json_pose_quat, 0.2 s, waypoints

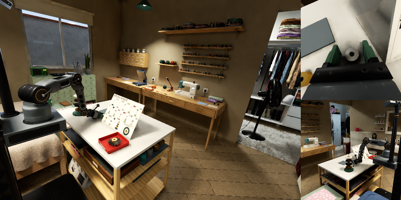R 582 151 805, 89 -22 -41, -24 -97 0, 59. Base. Camera -70 -1037 1428, 72 62 -31, 67 -74 8
{"arm": {"position": [0.582, 0.151, 0.805], "rotation": [0.065, 0.833, -0.102, 0.540], "gripper": 0.059}, "base": [0.000, 0.000, 0.000]}

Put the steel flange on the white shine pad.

{"arm": {"position": [0.582, 0.151, 0.806], "rotation": [0.064, 0.833, -0.102, 0.540], "gripper": 0.018}}
